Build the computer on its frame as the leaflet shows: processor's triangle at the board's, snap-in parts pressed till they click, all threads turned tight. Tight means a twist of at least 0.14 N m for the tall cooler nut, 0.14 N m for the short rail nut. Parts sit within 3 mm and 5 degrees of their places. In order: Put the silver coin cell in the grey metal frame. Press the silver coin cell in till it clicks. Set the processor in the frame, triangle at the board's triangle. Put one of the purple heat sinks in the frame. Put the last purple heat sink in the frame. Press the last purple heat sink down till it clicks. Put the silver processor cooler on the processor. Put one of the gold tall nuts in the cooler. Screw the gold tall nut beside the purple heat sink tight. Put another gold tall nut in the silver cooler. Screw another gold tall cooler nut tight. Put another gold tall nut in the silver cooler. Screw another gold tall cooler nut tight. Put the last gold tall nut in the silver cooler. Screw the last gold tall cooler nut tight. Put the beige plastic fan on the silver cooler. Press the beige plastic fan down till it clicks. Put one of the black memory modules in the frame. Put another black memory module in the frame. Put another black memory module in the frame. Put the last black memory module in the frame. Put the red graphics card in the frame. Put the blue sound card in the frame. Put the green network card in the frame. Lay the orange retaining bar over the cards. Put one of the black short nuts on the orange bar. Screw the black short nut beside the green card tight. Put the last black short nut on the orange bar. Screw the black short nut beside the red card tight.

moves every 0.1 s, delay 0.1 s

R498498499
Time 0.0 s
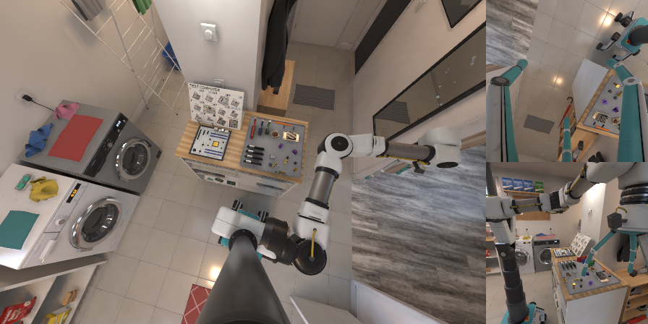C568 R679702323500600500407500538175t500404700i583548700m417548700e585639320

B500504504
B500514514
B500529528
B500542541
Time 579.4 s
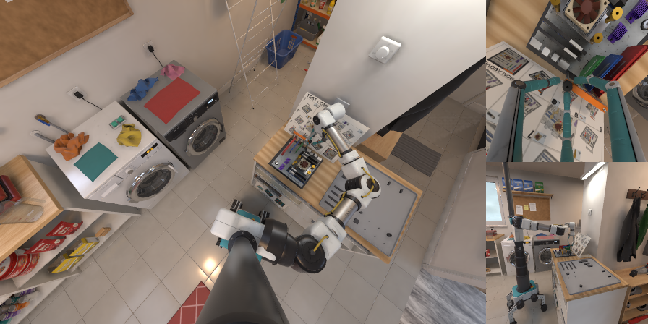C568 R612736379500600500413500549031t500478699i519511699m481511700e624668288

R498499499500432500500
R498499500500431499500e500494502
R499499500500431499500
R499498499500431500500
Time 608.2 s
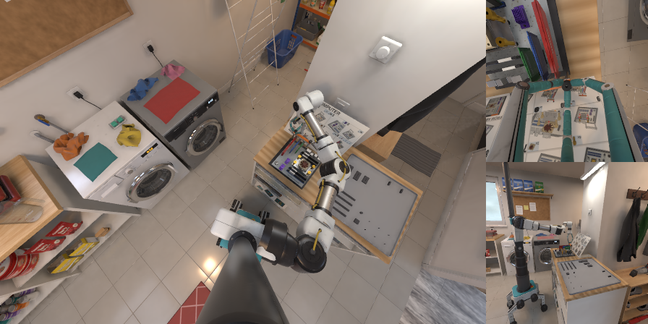C568 R590735399500600500499500600015t500486699i511508699m488508699e601673308

R498498499501569500500
R498498499500569500500
R498498499500569500500e494507501
R498498499500569500500
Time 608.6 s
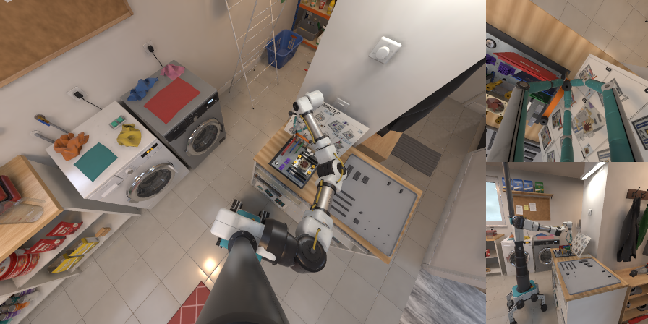C568 R590736399500600500573500568015t500486699i511508699m488508699e599677308

R498498499500569500500
R498498499500569500500t500511496i487492495m513491495
R498499499500569500500t500504499i496497499m504497499
R498498499500561499500t500499500i501500500m499500500e492507501
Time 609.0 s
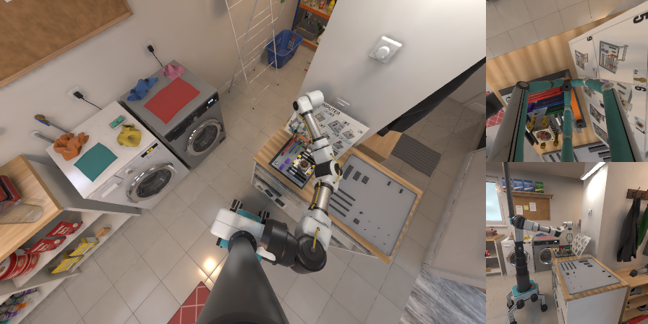C568 R590736399500600500600500491015t500486699i511508699m488508699e597680309

R498499499500522499500t500498500i501500500m499500500
R498499499500478499500t500498500i501501499m499500499
R499499499500446500500t500498500i501501499m498500499
R499499499500435500500t500495500i505502500m495502500
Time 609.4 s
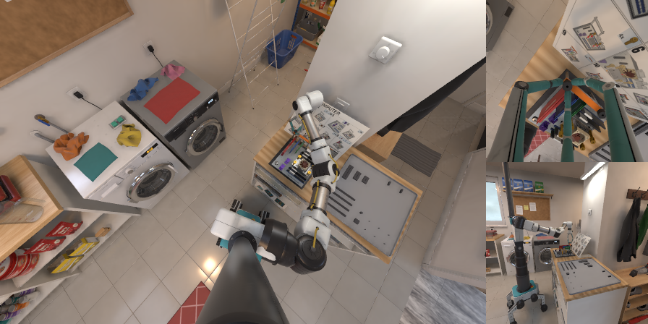C568 R590736399500600500590500457020t500484699i514509699m486510699e596681309

R499499499500432500500i505502500e509487499
R499498499500432500500t500497500
R499498499500431500500i502500500
R498498499500431500500m499500500
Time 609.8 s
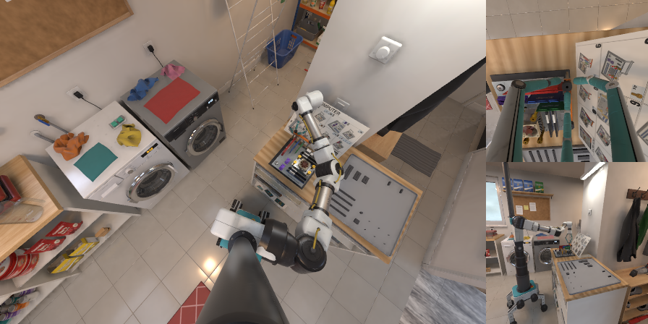C568 R590736399500600500594500535030t500479699i519512699m482512699e599677308

R498498499500431500500t500499500
R499499499500431500500
R499499499500431500500e505489500
R499499499500432500500
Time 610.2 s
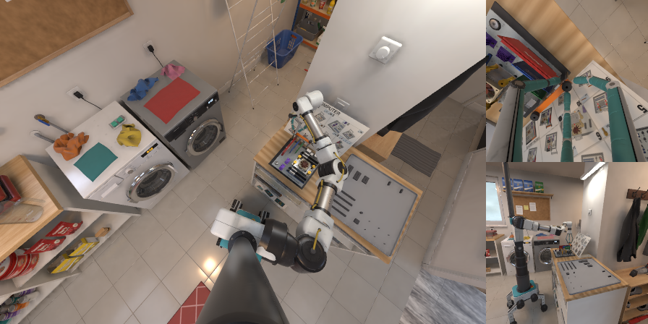C568 R590736399500600500537500593032t500478699i519511699m481512699e601675308

R499498499500432500500
R498499499500431500500
R499498499500431499500
R498498499500431499500e502490501
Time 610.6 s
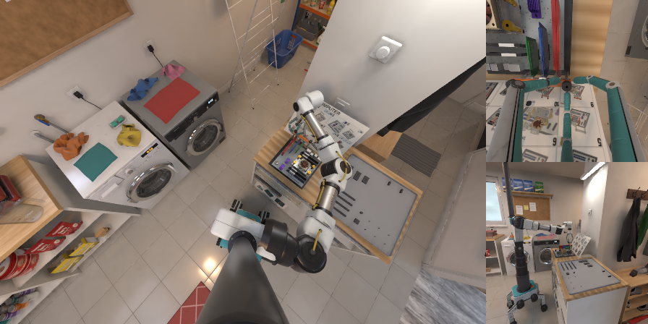C568 R590735399500600500456500590032t500478699i519511699m481512699e603671308

R499499499500431499500
R499498499500431500500
R499499499500431500500
R499499499500432500500
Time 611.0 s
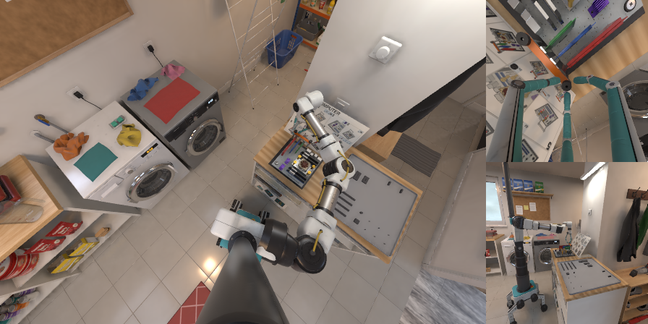C568 R590736399500600500404500528032t500478699i519511699m481512699e604669307

R498499499500432499500e500493502
R498498499500431499500
R498498499500431499500
R498498499500431500500t500502500i499499500m502498500
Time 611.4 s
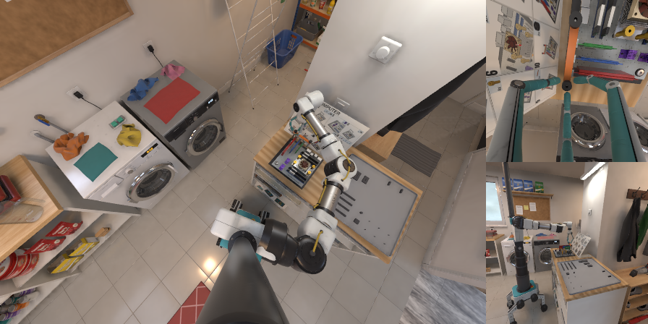C568 R590736399500600500415500448032t500478699i519511699m481512699e604667307

R499499499500431500500t500504500i497498500m504497500
R499499499500435500500e500494501
R499499499500454499500t500504500i497498500m504498500
Rt500504500i497498500m504498500
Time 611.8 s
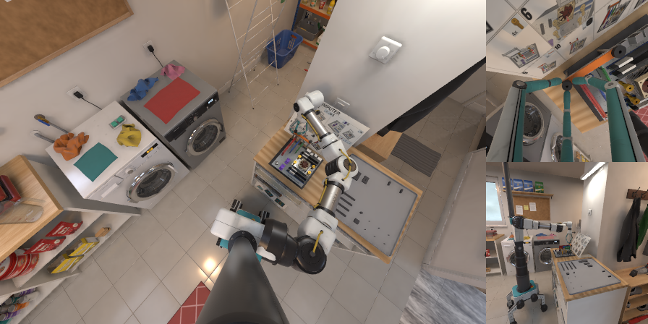C568 R590736399500600500481500402025t500481699i517509699m484509699e605665307

Rt500504500i497498500m504498500
R498499499500499500500t500499500i497498500m504498500
Ri496498500m499500500
R498499499500504500500t500506498i494497498m506496497
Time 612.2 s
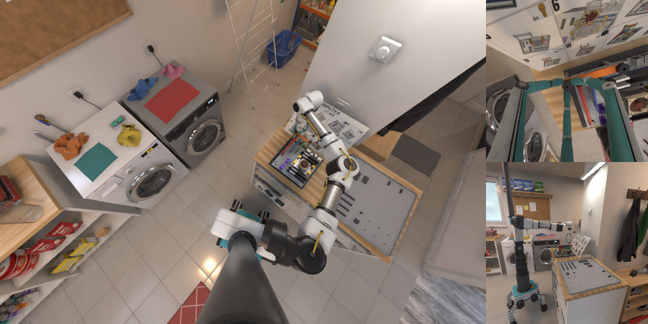C568 R590736399500600500501500400019t500483699i514508699m487508700e605664308

R499499500500523500500t500512496i488494495m513492494
R498499500500545500500t500511497i487493495m514492495
R498498499500561500500i487494495
R498498499500567500500e497504501
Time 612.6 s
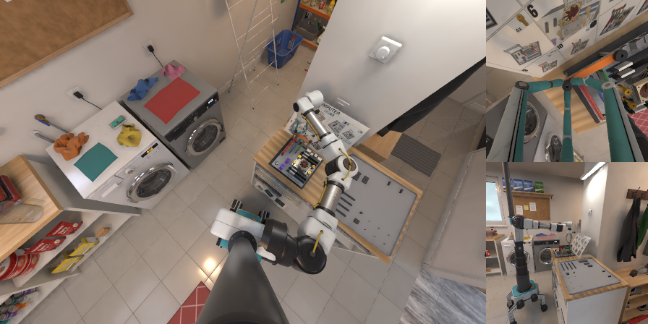C568 R590736399500600500468500405016t500485698i514506699m489508699e604665308

R499498499500568500500t500510497i485495495m513490495
R499498499500569500500t500512497i483494494m515489494
R498498499500569500500t500513496i481493493m517488493
R498498499501569500500t500513495i480493492m518487492e498505501
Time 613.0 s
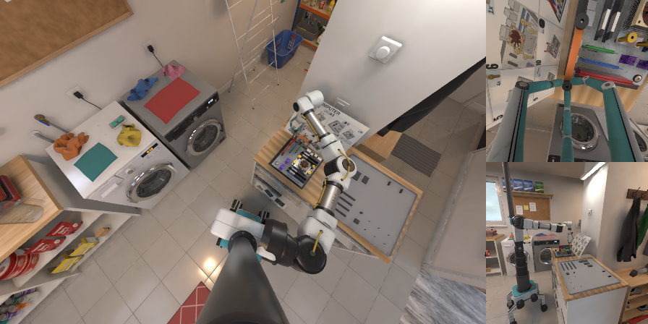C568 R590736399500600500409500459016t500486699i513506699m489508699e604667308

R498498499500569500500
R498498499500569500500
R498498499500569500500
R498498499500569500500e496506501
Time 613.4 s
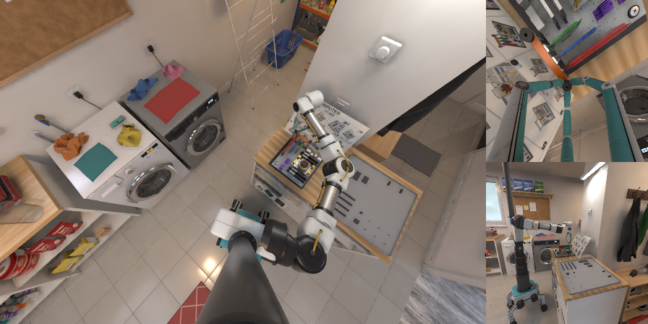C568 R590736399500600500408500540015t500485698i513506699m488507699e603669308

R498498499500569500500
R498498499500569500500i481494493m518488492
R498498499500569500500
R498498499500569500500e496506500
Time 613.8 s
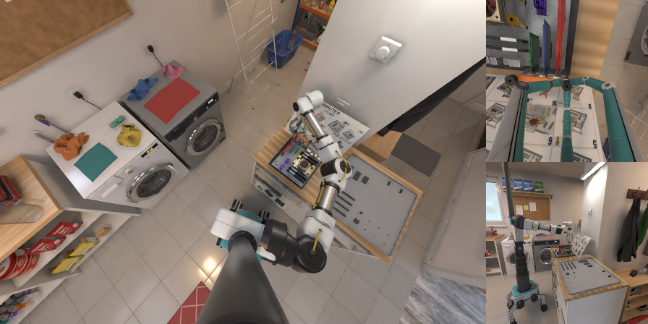C568 R590736399500600500468500595015t500486698i513506699m488507699e602672308

R498498499500568500500
R498498499500568500500
R498498499500569500500
R498498499501569500500e496508501
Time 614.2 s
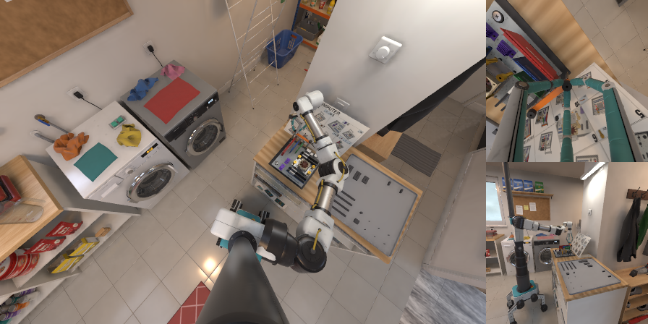C568 R590736399500600500548500588015t500486698i512507699m488507699e601674308

R498498499501569500500
R498498499500569500500
R498498499500569500500
R498498499500569500500t500509497i485495495m514491494
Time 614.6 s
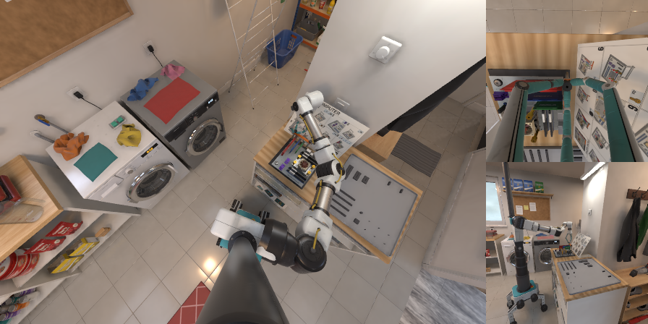C568 R589736399500600500597500523015t500486698i512507699m488507699e599678308

R498498499500569500500t500503499i495498498m505497498e491508502
R499498499500561500500t500499500i501500500m499500500
R499499499500522499500t500498500
R498499499500478499500t500498500i501501500m498500500
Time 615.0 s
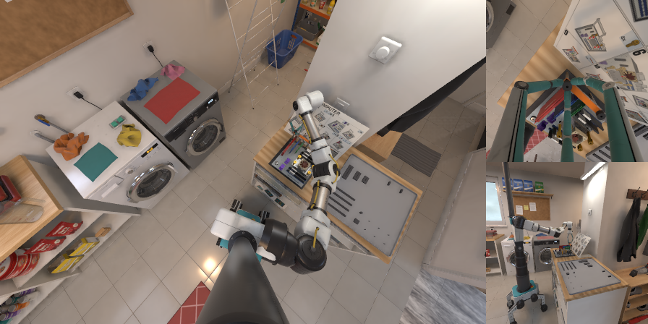C568 R590736399500600500586500448019t500485698i515507699m487509700e596681309

R499499499500446499500t500498500i501502500m498500500
R499498499500435500500t500497500i503503500m497502500e509488499
R499499499500432500500t500498500i502502500
R499498499500432500500t500498500i502501500m497502500
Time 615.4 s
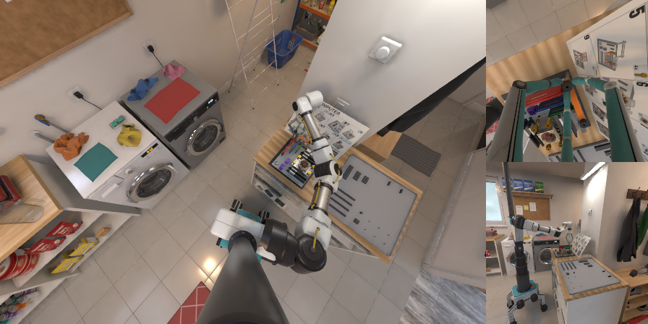C568 R590736399500600500600500505025t500482698i517510699m484510700e598680308

R499499499500431500500t500498501i502501500
R499498499500431500500t500498501e505489500
R499498499500431500500t500498501m499500500
R499498499500431500500
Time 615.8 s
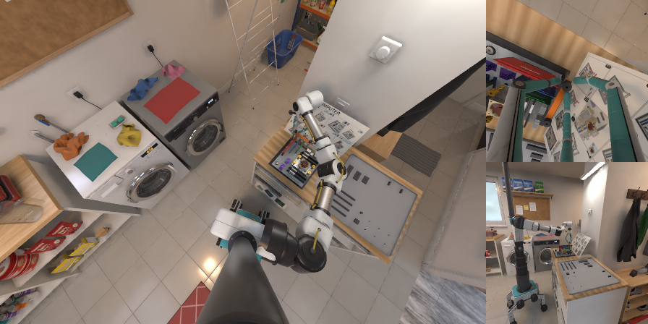C568 R590736399500600500564500577030t500479699i519511699m481511700e600676308

R499499499500431500500t500499500
R498499499500431500500e503489502
R498499499500432499500
R498499499500432499500
